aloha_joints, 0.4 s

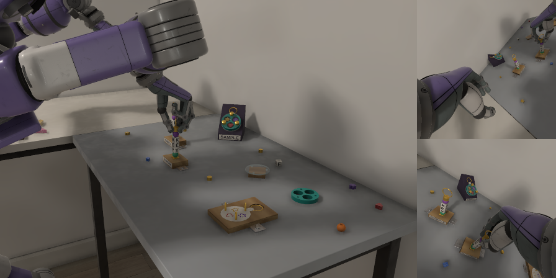R joints 143 28 -104 124 65 -85 106, 483 -31 899, 0 0 -100, 99 -13 0, 5, tips 14 37 124, 24 55 125, 6 58 125, -10 42 56. L joints 120 87 -60 120 96 -76 12, 450 320 1001, 0 0 -100, -92 39 0, 36, tips 15 -21 125, 24 -72 125, 6 -72 125, -10 -40 66. Torso joints 302. Base. Camera 98 -922 1214, 45 83 -34, 88 -47 0
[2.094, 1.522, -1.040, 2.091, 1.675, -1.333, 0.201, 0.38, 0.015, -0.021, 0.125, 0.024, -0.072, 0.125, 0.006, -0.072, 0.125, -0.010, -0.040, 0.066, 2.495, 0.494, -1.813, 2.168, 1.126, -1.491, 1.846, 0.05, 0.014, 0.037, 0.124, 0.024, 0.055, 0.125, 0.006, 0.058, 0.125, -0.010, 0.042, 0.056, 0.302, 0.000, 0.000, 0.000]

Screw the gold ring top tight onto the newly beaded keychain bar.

[2.092, 1.523, -1.042, 2.091, 1.675, -1.329, 0.201, 0.38, 0.015, -0.021, 0.125, 0.024, -0.072, 0.125, 0.006, -0.072, 0.125, -0.010, -0.040, 0.066, 2.529, 0.185, -1.871, 1.824, 1.531, -1.829, 2.594, 0.00, 0.019, 0.052, 0.118, 0.022, 0.049, 0.123, 0.005, 0.049, 0.121, -0.010, 0.043, 0.055, 0.303, 0.000, 0.000, 0.000]
